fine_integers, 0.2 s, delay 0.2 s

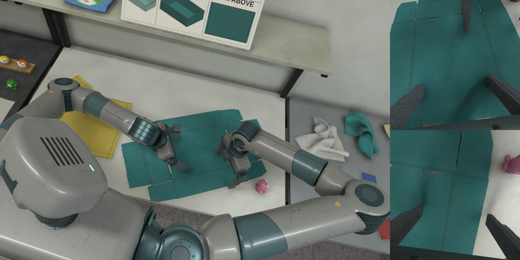R 449 -331 792, 2 2 -100, -83 -56 -3, 128. L 467 -156 780, 33 -48 -82, -82 -57 0, 128. Base. Camera -39 -209 1745, 54 3 -84, 28 -95 14
44928,-33095,79219,-27550,14590,-156,12800,46654,-15602,77972,24347,-12806,7754,12797,0,0,0

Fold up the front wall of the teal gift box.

45004,-32815,78534,-27463,14746,-143,12800,46822,-15555,78172,24189,-13052,7649,12800,6,1,1
